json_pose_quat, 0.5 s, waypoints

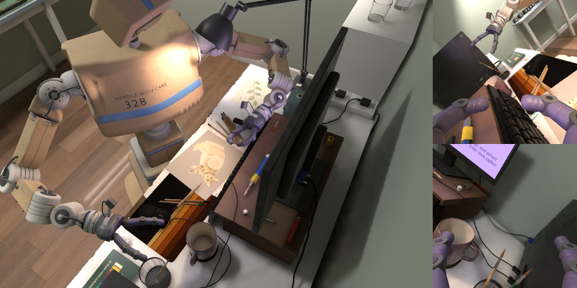R 550 -191 222, 65 74 -17, 69 -50 52, 126, tips 0 -74 146, 0 74 147. L 367 174 190, 32 -93 -19, -79 -15 -59, 35, tips 0 27 130, 0 -25 130. Base. Camera 902 -155 1020, -54 27 -79, 48 88 -3
{"right": {"position": [0.550, -0.191, 0.222], "rotation": [0.092, -0.584, -0.493, -0.638], "gripper": 0.126, "thumb": [0.000, -0.074, 0.146], "index": [0.000, 0.074, 0.147]}, "left": {"position": [0.367, 0.174, 0.190], "rotation": [0.188, 0.453, -0.624, 0.609], "gripper": 0.035, "thumb": [0.000, 0.027, 0.130], "index": [0.000, -0.025, 0.130]}, "base": [0.000, 0.000, 0.000]}

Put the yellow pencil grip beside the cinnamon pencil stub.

{"right": {"position": [0.549, -0.190, 0.223]}, "left": {"position": [0.341, 0.300, 0.207], "rotation": [0.435, 0.532, -0.488, 0.539], "gripper": 0.036, "index": [0.000, -0.026, 0.131]}}
